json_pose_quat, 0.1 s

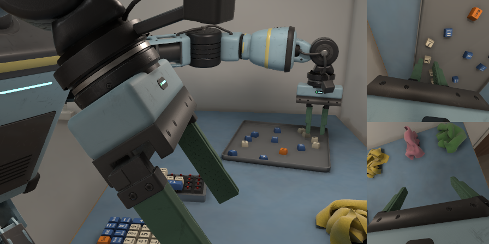R 690 -207 209, 52 22 -83, 39 -92 1, 110. L 570 620 39, 0 -1 -100, -98 -21 0, 25. Base. Camera 805 -443 363, -50 82 -28, 85 52 1
{"right": {"position": [0.690, -0.207, 0.209], "rotation": [0.056, -0.936, -0.190, -0.290], "gripper": 0.110}, "left": {"position": [0.570, 0.620, 0.039], "rotation": [0.005, 0.778, -0.628, 0.003], "gripper": 0.025}, "base": [0.000, 0.000, 0.000]}

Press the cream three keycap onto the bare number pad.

{"right": {"position": [0.690, -0.207, 0.210]}, "left": {"position": [0.572, 0.619, 0.038], "rotation": [0.001, 0.778, -0.629, 0.002]}}
